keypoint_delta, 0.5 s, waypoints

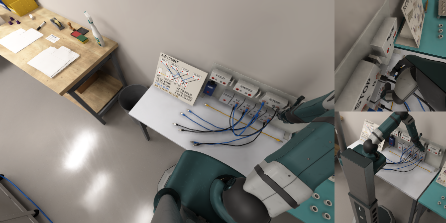R 643 760 373, -7 68 73, 72 54 -43, 13, tips 17 27 106, 18 67 107, 6 43 74. Base. Camera 1846, 0 90 44, 100 0 0

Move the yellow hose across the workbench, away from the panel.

R460458496475515481483510489t500500500i500500500m500500500 B500500500
